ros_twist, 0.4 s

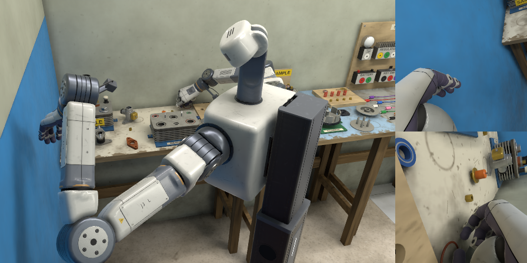R 656 -495 3, 49 -18 -85, 34 94 0, 5, tips 17 33 106, 18 62 108, 6 43 74, -10 41 66, -22 39 59. L 366 389 339, 0 0 -100, -100 4 0, 96, tips 15 12 123, 21 -106 124, 4 -106 125, -13 -107 122, -28 -104 102. Base. Camera -361 863 879, 48 -71 -52, -82 -58 3

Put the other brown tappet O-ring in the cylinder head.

right_twist: {linear: {x: 0.001, y: 0.000, z: -0.010}, angular: {x: 0.00, y: 0.00, z: 0.00}}
right_gripper: {position: 0.005}
right_thumb: {thumb_x: 0.000, thumb_y: 0.000, thumb_z: 0.000}
right_index: {index_x: 0.000, index_y: 0.000, index_z: 0.000}
right_middle: {middle_x: 0.000, middle_y: 0.000, middle_z: 0.000}
right_ring: {ring_x: 0.000, ring_y: 0.000, ring_z: 0.000}
right_little: {little_x: 0.000, little_y: 0.000, little_z: 0.000}
left_twist: {linear: {x: 0.000, y: 0.000, z: 0.000}, angular: {x: 0.00, y: 0.00, z: 0.00}}
left_gripper: {position: 0.096}
left_thumb: {thumb_x: 0.000, thumb_y: 0.000, thumb_z: 0.000}
left_index: {index_x: 0.000, index_y: 0.000, index_z: 0.000}
left_middle: {middle_x: 0.000, middle_y: 0.000, middle_z: 0.000}
left_ring: {ring_x: 0.000, ring_y: 0.000, ring_z: 0.000}
left_little: {little_x: 0.000, little_y: 0.000, little_z: 0.000}
cmd_vel: {linear: {x: 0.000, y: 0.000}, angular: {z: 0.000}}
